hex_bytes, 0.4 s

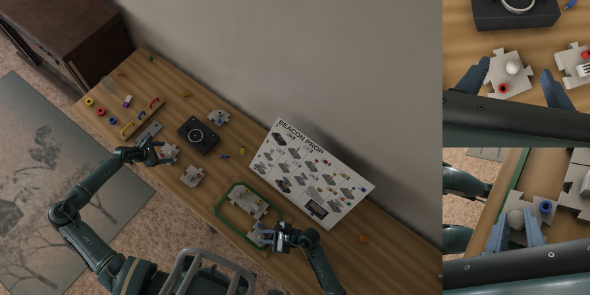R 147 1271 159, -69 71 13, 17 -1 99, 23. L -252 1260 513, 63 71 33, 47 0 -88, 76. Base. Camera 1324, -1 92 39, 100 1 0

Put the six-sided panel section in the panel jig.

7BC8028378148007ECFFF8008008008008008004F3800800800
